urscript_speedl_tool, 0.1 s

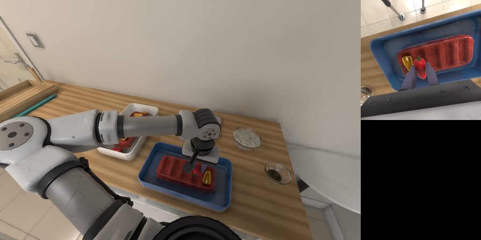R 65 486 266, 0 100 0, -95 0 31, 25. Base. Head 16 43. Camera 561, 0 68 73, 100 0 0

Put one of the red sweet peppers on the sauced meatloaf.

speedl(in_tool([0.004, -0.003, 0.008, 0.00, 0.00, 0.00]), a=5)
rq_move(201)
set_base([0.000, 0.000, 0.00])
set_head([0.00, 0.00])
